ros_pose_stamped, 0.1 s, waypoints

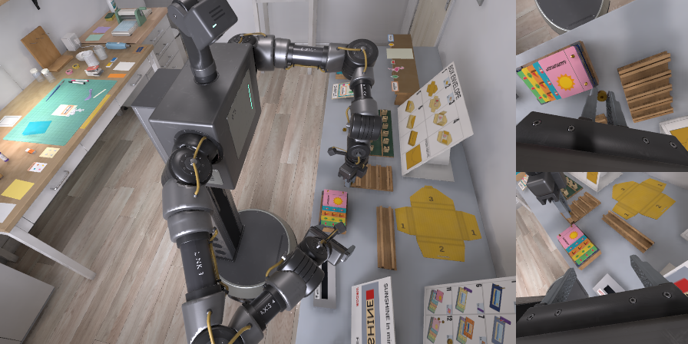R 442 -206 168, 34 62 -71, 87 -49 -1, 98. L 478 63 98, 0 0 -100, 54 84 0, 17. Base. Camera 397 -610 1018, -24 57 -79, 96 24 -12
right_pose: {position: {x: 0.4424, y: -0.2064, z: 0.1677}, orientation: {x: -0.796, y: -0.467, z: -0.329, w: 0.197}}
right_gripper: {position: 0.0981}
left_pose: {position: {x: 0.4783, y: 0.0633, z: 0.0982}, orientation: {x: 0.280, y: 0.960, z: 0.001, w: 0.000}}
left_gripper: {position: 0.0168}
base: {forward: 0.0000, left: 0.0000, turn_left: 0.000}

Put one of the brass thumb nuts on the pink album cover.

right_pose: {position: {x: 0.4423, y: -0.2064, z: 0.1680}, orientation: {x: -0.796, y: -0.467, z: -0.329, w: 0.197}}
left_pose: {position: {x: 0.4765, y: 0.0423, z: 0.0970}, orientation: {x: 0.197, y: 0.980, z: -0.001, w: 0.001}}
left_gripper: {position: 0.0106}
base: {forward: 0.0000, left: 0.0000, turn_left: 0.001}
